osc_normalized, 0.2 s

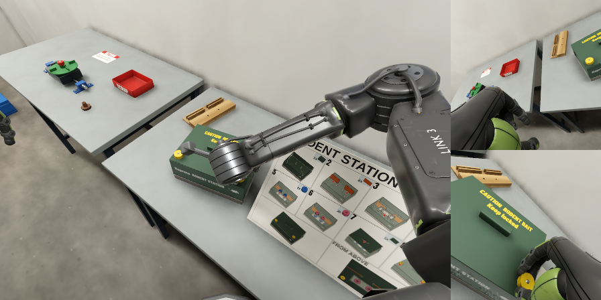R 430 -114 117, 1 0 -100, 82 -57 1, 16, tips 13 31 124, 23 58 124, 5 66 125, -10 43 56, -22 41 51. L 434 333 333, 0 0 -100, -94 34 0, 11, tips 15 -29 124, 15 -65 126, 6 -44 74, -10 -40 66, -21 -39 59. Base. Camera 100 -10 625, 64 -13 -76, -20 -98 0

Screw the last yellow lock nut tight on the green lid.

[-0.001, -0.002, 0.000, 0.000, 0.000, 0.000, 0.98, -0.002, -0.040, 0.025, 0.007, 0.023, 0.014, 0.003, 0.032, 0.019, 0.000, 0.000, 0.000, 0.000, 0.000, 0.000, -0.002, -0.002, 0.001, 0.000, 0.000, 0.000, 0.78, 0.000, 0.000, 0.000, 0.000, 0.000, 0.000, 0.000, 0.000, 0.000, 0.000, 0.000, 0.000, 0.000, 0.000, 0.000, 0.000, 0.000, 0.000]
